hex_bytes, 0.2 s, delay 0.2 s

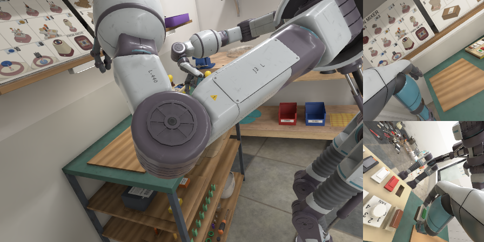R -21 414 1138, -29 88 -37, 81 1 -59, 31, tips 22 22 153, 22 91 155, 9 56 79. L -217 113 713, 0 100 0, 90 0 -43, 119, tips 22 14 152, 30 -130 154, 6 -130 154. Base. Camera 1385, -9 44 89, 98 20 0

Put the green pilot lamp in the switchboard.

9388C47D97977EF733DE5800800800800800800800800800800800800800800800000800800800800800800800800800800800800
